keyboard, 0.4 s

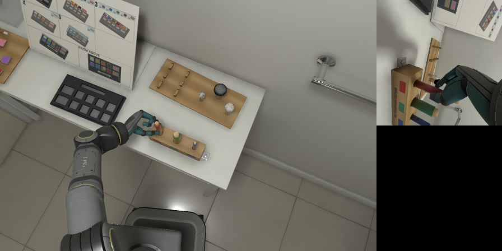R -94 847 251, 80 59 -12, 16 -1 99, 5, tips 13 26 104, 14 51 106, 5 38 53. Camera 947, 0 96 29, 100 0 0

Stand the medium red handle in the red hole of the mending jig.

> a1 f24 x5 thumb 1 1 -1
